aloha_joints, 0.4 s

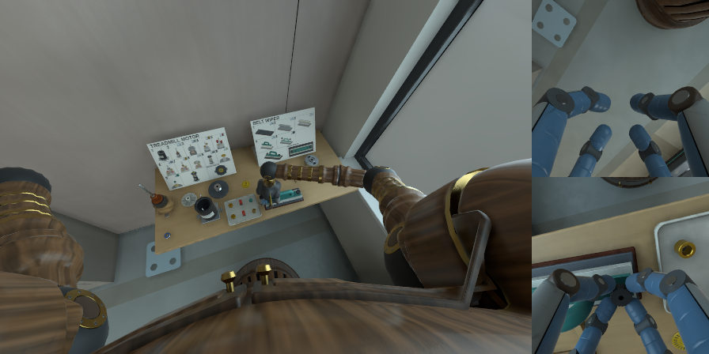R joints 47 52 -114 103 47 -80 28, 520 -103 878, 0 0 -100, 77 64 0, 24, tips 0 -22 179, 23 0 179, 0 22 179, -20 0 180. L joints 37 75 99 140 -74 -96 -88, -8 594 1174, 0 0 -100, 0 -100 0, 40, tips 0 30 179, 30 0 179, 0 -29 179, -30 0 179. Torso joints 569. Base. Head -10 58. Camera 103 -10 1799, 52 -10 -85, -18 -98 0
[0.653, 1.315, 1.722, 2.439, -1.293, -1.674, -1.530, 0.20, 0.000, 0.030, 0.179, 0.030, 0.000, 0.179, 0.000, -0.029, 0.179, -0.030, 0.000, 0.179, 0.827, 0.908, -1.986, 1.806, 0.822, -1.402, 0.491, 0.12, 0.000, -0.022, 0.179, 0.023, 0.000, 0.179, 0.000, 0.022, 0.179, -0.020, 0.000, 0.180, 0.569, 0.000, 0.000, 0.000, -0.182, 1.013]

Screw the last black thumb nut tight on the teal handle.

[0.653, 1.315, 1.722, 2.439, -1.293, -1.674, -1.530, 0.20, 0.000, 0.030, 0.179, 0.030, 0.000, 0.179, 0.000, -0.030, 0.179, -0.030, 0.000, 0.179, 0.827, 0.907, -1.986, 1.805, 0.822, -1.402, 0.490, 0.17, 0.000, -0.027, 0.179, 0.026, 0.000, 0.179, 0.000, 0.026, 0.179, -0.027, 0.000, 0.179, 0.569, 0.000, 0.000, 0.000, -0.182, 1.013]
